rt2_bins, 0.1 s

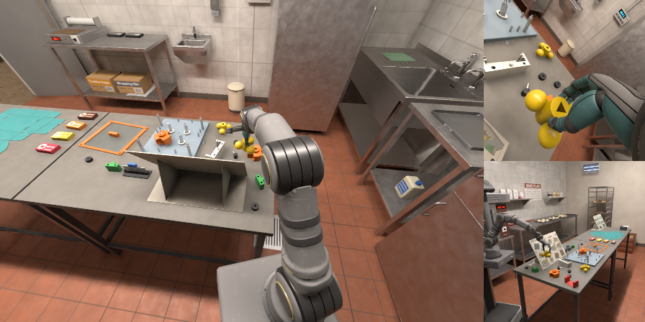R 610 2 193, 0 0 -100, 98 -21 0, 33, tips 13 15 104, 18 61 105, 4 61 105. Base. Head -12 47. Camera 17 143 713, 67 -14 -73, -20 -98 0

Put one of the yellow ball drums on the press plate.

0 128 128 128 128 128 128 196 128 128 128 128 128 128 128 128 128 130 105 137 128 128
